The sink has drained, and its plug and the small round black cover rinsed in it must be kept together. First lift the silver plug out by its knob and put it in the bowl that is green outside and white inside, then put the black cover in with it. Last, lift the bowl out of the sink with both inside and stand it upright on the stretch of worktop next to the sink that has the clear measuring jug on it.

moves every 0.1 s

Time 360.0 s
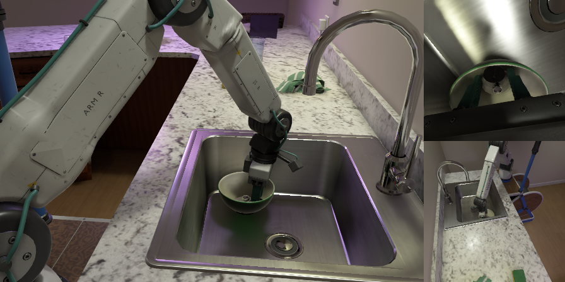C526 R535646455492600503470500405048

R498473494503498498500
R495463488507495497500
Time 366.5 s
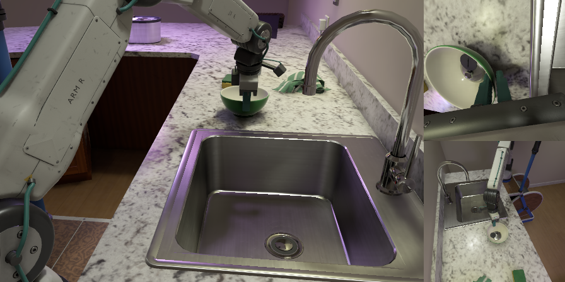C526 R530598505501595530495530405010

R500501500500500500540
R500501500500500500540
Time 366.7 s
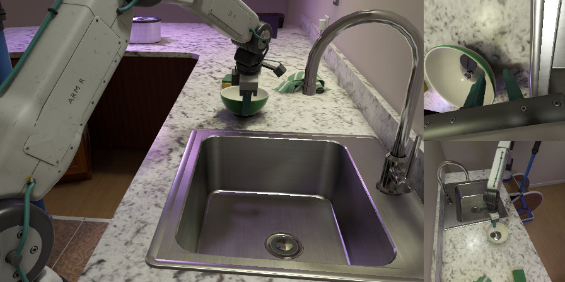C526 R530599505501595530495530405048

R500500500500500499522
hold
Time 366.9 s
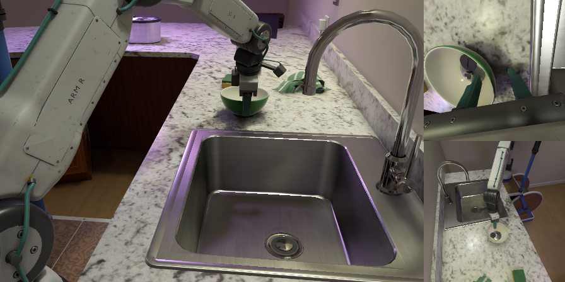C526 R530599505502595530495530405050

R500500500500500500500
R500500500
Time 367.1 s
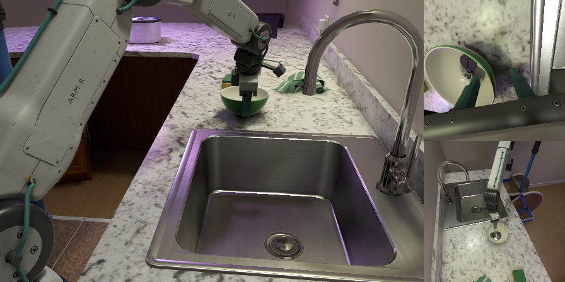C526 R530599505501595530495530405056

hold
hold
R500497499
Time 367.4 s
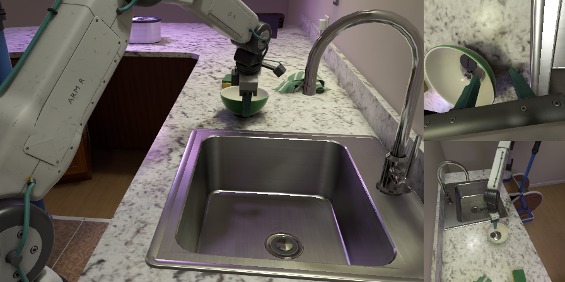C526 R530599505501595530495530405056

R500486496
R499474492
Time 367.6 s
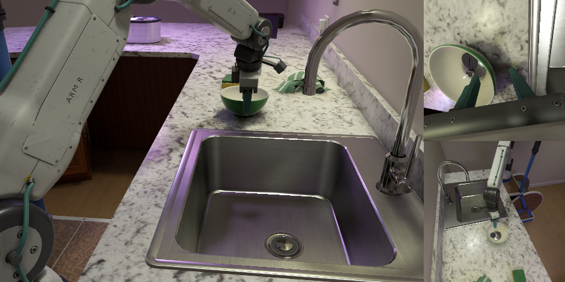C526 R530596504501595530495530405056

R499466490
R500464490
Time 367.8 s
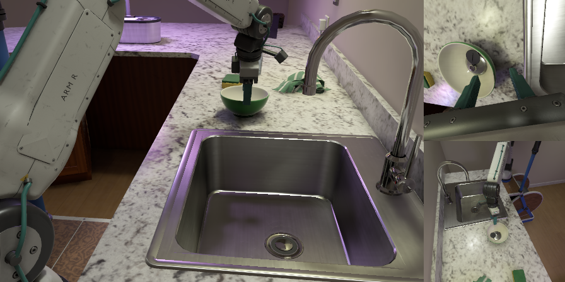C526 R530587501502595530495530405056

R500469493
R499476495
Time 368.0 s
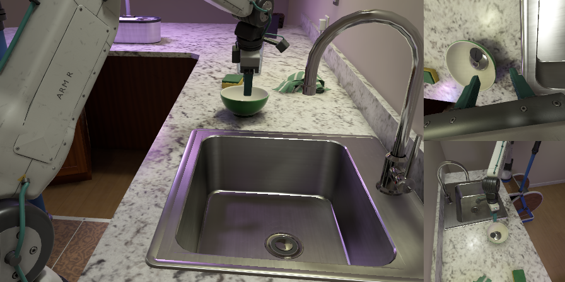C526 R530580500501595530495530405056

R500487497
hold
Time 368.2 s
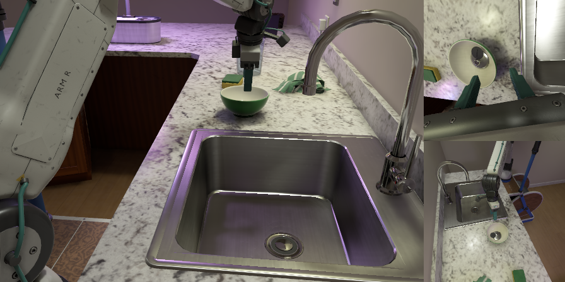C526 R530578499502595530495530405056

R500500500
hold
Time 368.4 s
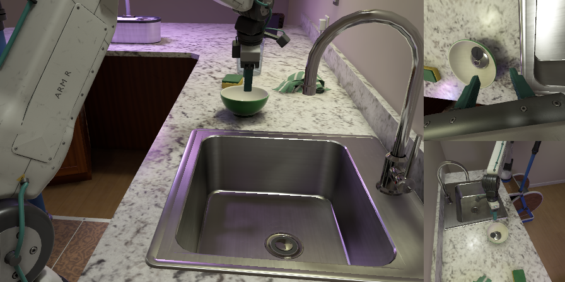C526 R530578499501595530495530405056

R500500500
hold
